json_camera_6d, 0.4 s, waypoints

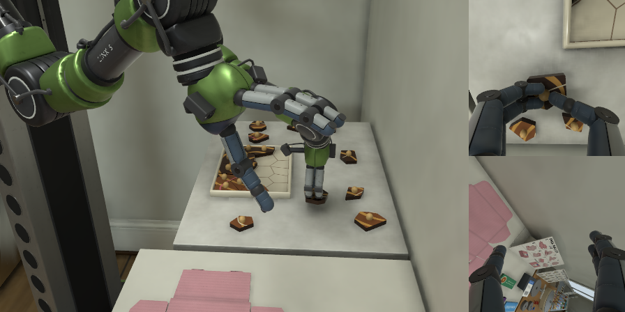R 65 8 551, 71 67 -20, 40 -62 -67, 126, tips 0 -75 146, 12 74 147, -12 74 147. L 198 90 1190, 4 90 44, 26 -43 86, 5, tips 0 11 128, 12 -12 130, -12 -11 130. Base. Camera 687, -4 -88 -47
{"right": {"position": [0.065, 0.008, 0.551], "rotation": [0.575, -0.400, 0.714, 0.401, -0.623, -0.671], "gripper": 0.126, "thumb": [0.000, -0.075, 0.146], "index": [0.012, 0.074, 0.147], "middle": [-0.012, 0.074, 0.147]}, "left": {"position": [0.198, 0.090, 1.190], "rotation": [-0.965, -0.083, 0.249, 0.260, -0.434, 0.863], "gripper": 0.005, "thumb": [0.000, 0.011, 0.128], "index": [0.012, -0.012, 0.130], "middle": [-0.012, -0.011, 0.130]}, "base": [0.000, 0.000, 0.000]}

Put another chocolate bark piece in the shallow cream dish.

{"right": {"position": [0.065, 0.008, 0.551], "rotation": [0.575, -0.399, 0.714, 0.401, -0.623, -0.671], "gripper": 0.126, "thumb": [0.000, -0.075, 0.146], "index": [0.012, 0.074, 0.147], "middle": [-0.012, 0.074, 0.147]}, "left": {"position": [0.157, 0.035, 1.262], "rotation": [-0.742, -0.286, 0.606, 0.670, -0.350, 0.655], "gripper": 0.000, "thumb": [0.000, 0.008, 0.127], "index": [0.012, -0.008, 0.129], "middle": [-0.012, -0.008, 0.129]}, "base": [0.000, 0.000, 0.000]}
